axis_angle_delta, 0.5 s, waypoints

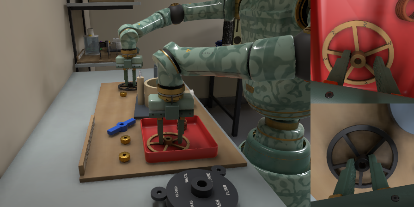R 605 -229 39, 0 -1 -100, -98 19 0, 23. L 514 278 34, 0 -1 -100, -100 10 0, 40. Base. Camera 622 858 372, -11 -92 -37, -99 12 -2

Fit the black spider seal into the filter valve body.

right position: -2.2 4.7 9.0; rotation: 0.14 0.15 0.98 0.9; gripper: 0.0
left position: -0.1 0.5 1.8; rotation: -0.26 0.94 0.20 0.1; gripper: 4.0
base: 0.0 0.0 0.0
